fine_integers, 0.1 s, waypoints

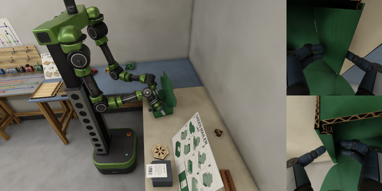R 568 -142 44, 49 24 -84, -29 95 11, 33, tips 0 -28 129, 12 22 130, -12 22 131. L 509 60 49, 27 -1 -96, -23 97 -8, 45, tips 0 30 129, 12 -32 130, -12 -32 131. Base. Camera 499 -1074 992, -7 77 -63, 100 2 -10
56789,-14186,4379,-3370,25592,2488,3295,0,-2776,12932,1151,2232,13039,-1151,2226,13066,50892,6040,4917,-3519,28468,-678,4520,0,3049,12890,1151,-3171,13027,-1152,-3190,13070,0,0,0

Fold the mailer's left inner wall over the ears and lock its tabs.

57065,-15394,9353,-4535,26443,5603,3030,0,-2484,12932,1151,2275,13053,-1151,2255,13080,50654,6545,3884,-3510,28461,-665,4316,0,3039,13001,1152,-3171,13127,-1151,-2524,13073,4,60,-1
